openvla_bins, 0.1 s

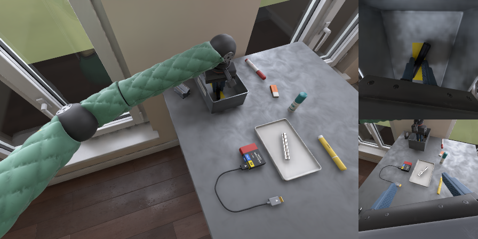R 421 128 311, -40 -28 87, 72 -69 10, 110. L 162 -130 752, 13 44 89, -99 16 7, 19. Camera 604, -6 -52 -85

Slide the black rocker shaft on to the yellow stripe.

128 128 128 128 128 128 255 127 126 129 126 121 116 44
